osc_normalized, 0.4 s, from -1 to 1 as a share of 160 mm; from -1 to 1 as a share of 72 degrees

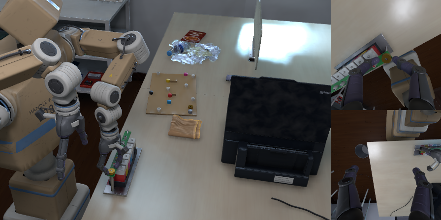R 280 -249 385, 0 0 -100, 0 100 0, 126, tips 0 -74 146, 0 74 147. L 275 17 117, 0 0 -100, -44 -90 1, 29, tips 0 23 146, 0 -23 146. Base. Camera 714 -1018 1094, -19 82 -55, 97 25 2

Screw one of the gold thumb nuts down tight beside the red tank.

[0.000, 0.000, 0.000, 0.000, 0.000, 0.000, -1.00, 0.000, 0.000, 0.000, 0.000, 0.000, 0.000, 0.000, -0.001, 0.000, 0.006, -0.001, 0.693, 0.53, 0.000, 0.000, 0.000, 0.000, 0.000, 0.000, 0.000, 0.000, 0.000]
